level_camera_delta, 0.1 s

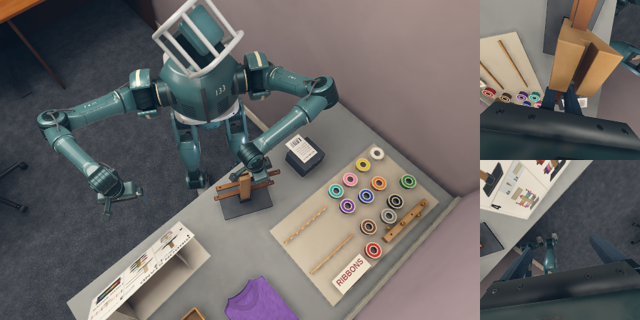R -397 1052 320, 0 100 0, -98 0 -19, 110. L 71 1073 425, 25 96 8, -29 0 96, 16. Base. Camera 1274, -1 91 41, 100 1 0

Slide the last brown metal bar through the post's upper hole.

R500500500500500500500 L488500496500500500493 B500500500
